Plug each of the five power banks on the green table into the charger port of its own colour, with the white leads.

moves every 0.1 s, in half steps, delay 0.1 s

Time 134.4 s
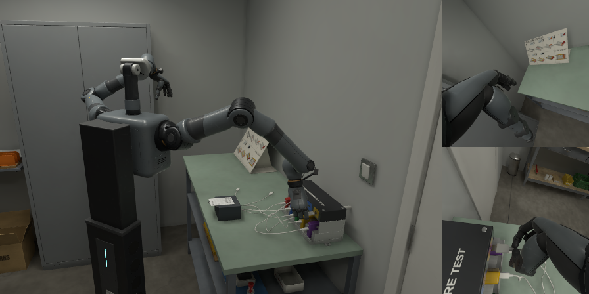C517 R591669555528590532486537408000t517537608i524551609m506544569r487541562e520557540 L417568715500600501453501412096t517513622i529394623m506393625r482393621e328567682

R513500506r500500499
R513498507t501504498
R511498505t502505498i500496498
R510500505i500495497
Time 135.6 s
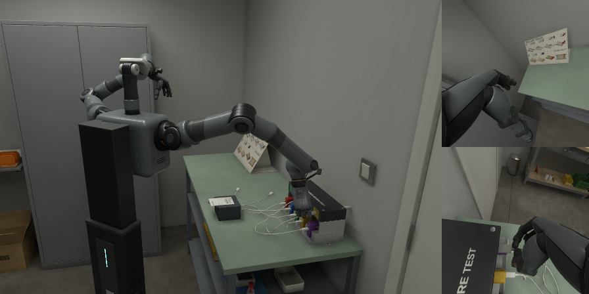C517 R594670556528591532485537408000t514539607i524551609m506544568r487541561e522562537 L416568715500600501453501412096t517513622i529394623m506393625r482393621e328567682

Rt504510495i499489493m500500499r500501499
R515500508
R511502505
R506502503t505511495i499487492m500500499r500500499 L508502503
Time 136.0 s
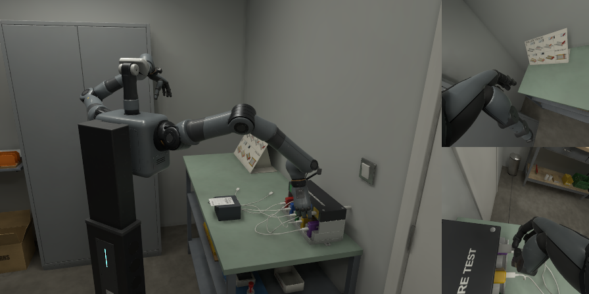C517 R594670556528590532485537408000t514539607i524551609m506544567r487542560e521562538 L416568715500600501453501412096t517513622i529394623m506393625r482393621e328567682

R502500500
R502500500t505512494i499487491m500501498r500500498
R502500500t505513493i499486490
R502500500 L502500500
